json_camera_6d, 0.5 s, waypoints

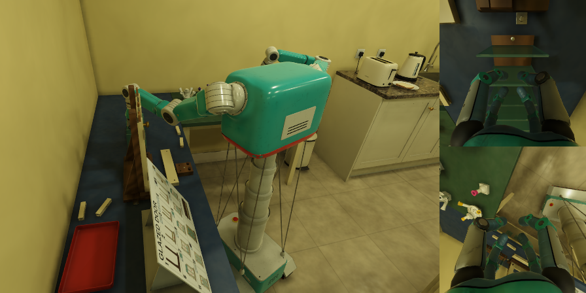R 215 -365 1580, -36 70 62, -4 65 -76, 30, tips 0 -22 123, 22 0 123, 0 22 123, -21 0 123. L -453 -92 1398, -7 85 53, -47 44 -76, 26, tips 0 19 123, 19 0 123, 0 -20 123, -19 0 123. Base. Camera 1585, 7 -83 -55
{"right": {"position": [0.215, -0.365, 1.580], "rotation": [0.932, 0.300, 0.204, -0.044, 0.651, -0.758], "gripper": 0.030, "thumb": [0.000, -0.022, 0.123], "index": [0.022, 0.000, 0.123], "middle": [0.000, 0.022, 0.123], "ring": [-0.021, 0.000, 0.123]}, "left": {"position": [-0.453, -0.092, 1.398], "rotation": [0.878, 0.301, -0.373, -0.474, 0.436, -0.765], "gripper": 0.026, "thumb": [0.000, 0.019, 0.123], "index": [0.019, 0.000, 0.123], "middle": [0.000, -0.020, 0.123], "ring": [-0.019, 0.000, 0.123]}, "base": [0.000, 0.000, 0.000]}

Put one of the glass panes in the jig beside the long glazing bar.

{"right": {"position": [0.215, -0.365, 1.580], "rotation": [0.932, 0.299, 0.203, -0.044, 0.651, -0.758], "gripper": 0.030, "thumb": [0.000, -0.022, 0.124], "index": [0.022, 0.000, 0.123], "middle": [0.000, 0.021, 0.123], "ring": [-0.021, 0.000, 0.123]}, "left": {"position": [-0.453, -0.088, 1.400], "rotation": [0.878, 0.302, -0.372, -0.474, 0.437, -0.764], "gripper": 0.015, "thumb": [0.000, 0.014, 0.123], "index": [0.015, 0.000, 0.123], "middle": [0.000, -0.015, 0.123], "ring": [-0.015, 0.000, 0.123]}, "base": [0.000, 0.000, 0.000]}
